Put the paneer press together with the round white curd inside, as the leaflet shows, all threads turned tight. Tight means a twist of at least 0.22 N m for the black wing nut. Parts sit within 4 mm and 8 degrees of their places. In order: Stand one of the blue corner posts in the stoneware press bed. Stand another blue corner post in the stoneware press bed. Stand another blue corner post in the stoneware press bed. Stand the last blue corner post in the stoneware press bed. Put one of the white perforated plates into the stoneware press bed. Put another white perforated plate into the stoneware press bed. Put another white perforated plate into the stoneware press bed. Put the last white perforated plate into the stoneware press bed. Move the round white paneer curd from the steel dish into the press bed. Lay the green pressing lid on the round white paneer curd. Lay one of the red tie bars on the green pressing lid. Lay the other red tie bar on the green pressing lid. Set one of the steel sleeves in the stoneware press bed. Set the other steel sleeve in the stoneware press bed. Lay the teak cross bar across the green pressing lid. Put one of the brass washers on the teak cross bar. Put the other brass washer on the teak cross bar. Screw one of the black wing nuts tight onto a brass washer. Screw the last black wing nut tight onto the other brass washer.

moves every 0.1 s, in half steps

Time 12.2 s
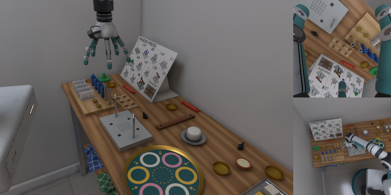C529 R459572463500600500474500597158t500410647i585472647m553573647r447573647l415472647e423467377

R499498497
Ri502499499l498499499
Ri510497495l490497495
Ri519494489l481494489
Ri518494489l482494489
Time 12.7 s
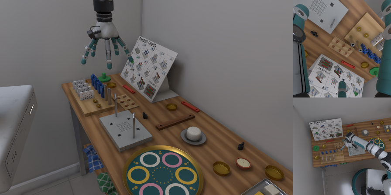C529 R459572463500600500474500597158t500410647i598468640m553573647r447573647l402468640e423467377

Ri516495489l484495489
Ri512496491l488496491
Ri507498494l493498494
Ri504499496l496499496
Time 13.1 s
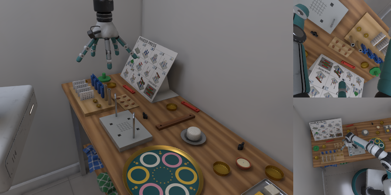C529 R459572463500600500474500597158t500410647i611464631m553573647r447573647l389464631e423467377

hold
B500503500
B500510500
B499521500
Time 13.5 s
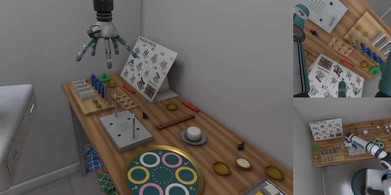C529 R459572465500600500474500597158t500410647i613464629m553573647r447573647l387464629e423467379

B499531500
B499539499
B499545499
B499549500
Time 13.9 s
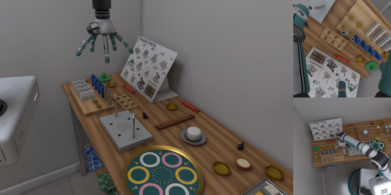C529 R455572480500600500474500597158t500410647i613464629m553573647r447573647l387464629e418467394

B498552500
B498552499
B499549499
B499545500
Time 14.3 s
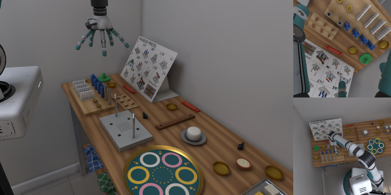C529 R447572504500600499474500597158t500410647i613464629m553573647r447573647l387464629e412467415

B499539500
B499531500
B499521500
B500511500
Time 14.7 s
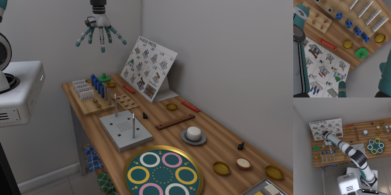C529 R444572515500600499474501597158t500410647i613464629m553573647r447573647l387464629e408467428

hold
hold
hold
hold
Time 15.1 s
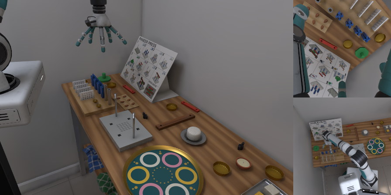C529 R444572515500600500474500597158t500410647i613464629m553573647r447573647l387464629e408467429

hold
hold
hold
hold
R497510490500532500500t500504500m498497500r502497500
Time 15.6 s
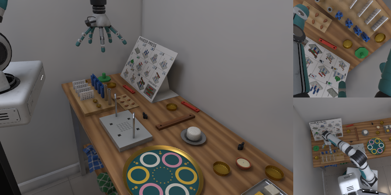C529 R444572515500600500474500597158t500410647i613464629m553573647r447573647l387464629e408467430

R498524482500564500500t500507500m496494500r504494500
R498534478500582500500t500510500m494492500r506492500
R497538475500592500500t500510500m494492500r506492500
R497538473501596498500t500509500m494492500r506492500
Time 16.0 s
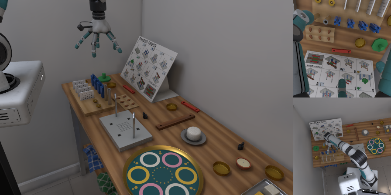C529 R444579511500600499531501595143t500421647i613464629m547564647r453564647l387464629e408467429

R497536473501594498500t500507500m494492500r506492500
R496534477502588501500t500505500m494491500r506491500
R497530480502574501500t500505500m494491500r506491500
R499516487500544500500t500506500m494491500r506491500
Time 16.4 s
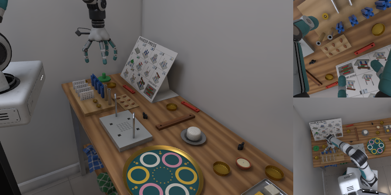C529 R444587507500600500582500557121t500429647i613464629m540554647r460554647l387464629e409467429

Rt500507500m493491500r507491500
Rt500508500m493491500r507491500
Rt500508500m493491500r507491500
Rt500508500m493491500r507491500
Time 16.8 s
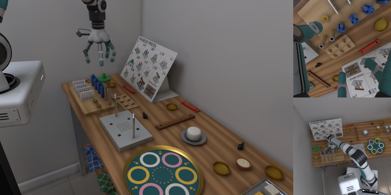C529 R444587506500600500586500551098t500438647i613464629m532544647r468544647l387464629e409467429

Rt500508500m493491500r507491500
R497496497t500508500m497496500r503496500
R498496495t500509500m497495500r503495500
Rt500510500
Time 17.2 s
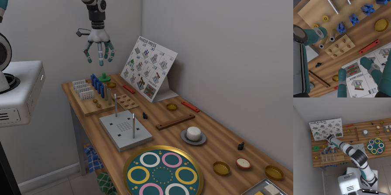C529 R444587506500600500586500552080t500447647i613464629m526537647r473537647l387464629e409467429

Rt500504499m499498499r501498499
Rt500504499i500500501m497496499r503496499l500500501
Rt500502500m499500500r501500500
R499500497t500504500
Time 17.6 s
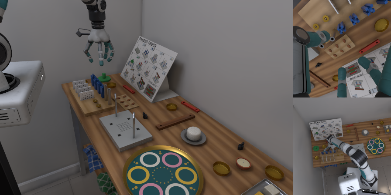C529 R444587506500600500586500552069t500454646i613463629m524533646r476533646l387463629e409467429

R499512497t500502500m499499500r501499500e499516502
R499528497t500507498i498501502m497495498r503495498l502501502e499532502
R499540497t500502500i500500499m501500500r499500500l500500499e501542503
R499548497i500500499l500500499e502544507
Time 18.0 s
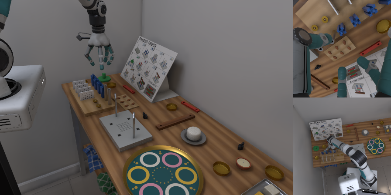C529 R444593506500600500586500552062t500460645i612464630m522531646r478531646l388464630e409473429

R499546497r498503501e502544505
R499542497e501542503
R499538497i500500501l500500501e499542502
R499538497e499542502
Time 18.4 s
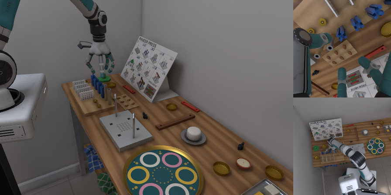C529 R444603506500600500586500552067t500458646i613464629m525533647r476533647l387464629e409482430

R499538497i500500501l500500501e499542502
R499538497e499542502
R499536497e500542500
R499528497e497540497
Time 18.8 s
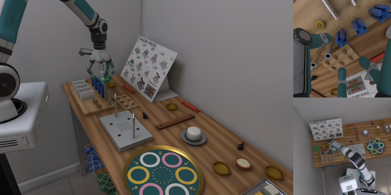C529 R444612506500600500586500552067t500458646i612464630m525533647r476534647l388464630e409491430

R498516499i501499499l499499499e497528497
hold
hold
Ri501500499l499500499
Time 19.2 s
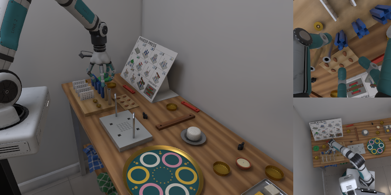C529 R444614506500600500586500552067t500458646i612463630m525533647r476534647l388463630e409494429

hold
hold
R501514496500502500500t500503500m498497500r502497500
R504530495t500505500m497496500r503496500
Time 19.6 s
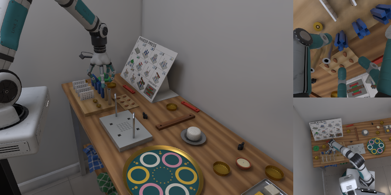C529 R444616506500600500586500551065t500460646i611464631m524532647r476532647l389464631e409495430

R503534497m497496500r503496500
R503530499t500504500m497496500r503496500
R499524497t500504500m497496500r503496500
R499522497t500504500m497496500r503496500
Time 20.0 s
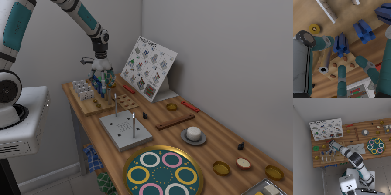C529 R444623506500600500586500551053t500465646i611464631m520528647r480528647l389464631e411497433

R499518497t500504500m497496500r503496500
R499514497t500504500m497496500r503496500
R499512497t500504500m497496500r503496500
R499508497t500504500m497496500r503496500
